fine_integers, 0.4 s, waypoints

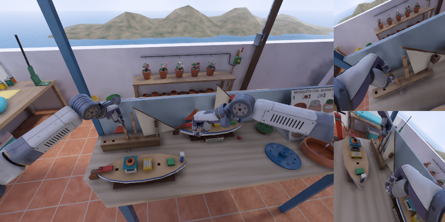R 520 -200 198, -2 12 -99, 69 72 7, 0, tips 13 41 123, 18 52 125, 6 44 68, -10 41 61, -22 40 55. L 649 144 189, 1 -31 -95, -100 -1 0, 0, tips 15 -35 124, 17 -57 126, 7 -44 64, -9 -41 58, -20 -38 57. Base. Camera 136 -12 641, 78 -11 -61, -13 -99 0
52047,-19978,19769,-11452,-28484,-1599,0,1344,4095,12303,1833,5171,12527,638,4359,6838,-978,4105,6082,-2157,4041,5491,64939,14406,18855,20600,-20454,3327,0,1525,-3538,12409,1696,-5687,12593,669,-4360,6416,-948,-4098,5781,-2006,-3801,5680,0,0,0

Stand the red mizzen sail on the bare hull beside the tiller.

52040,-19977,19774,-11452,-28485,-1600,35,1418,4395,12210,1789,4833,12441,639,4362,6866,-984,4079,6084,-2124,4049,5480,64806,14442,21830,20592,-20457,3323,0,1686,-5098,11859,1881,-4121,11993,665,-4359,6401,-970,-4024,5807,-1976,-3875,5668,0,-9,1
